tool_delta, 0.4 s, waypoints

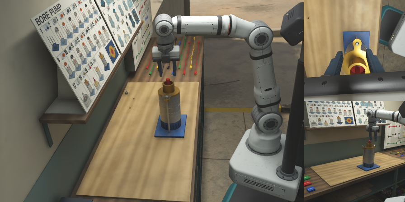R 14 615 1251, 1 99 14, 100 0 -9, 48. Base. Camera 871, -4 51 86, 100 9 0

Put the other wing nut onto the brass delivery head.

R531515525490509554500 B500500500
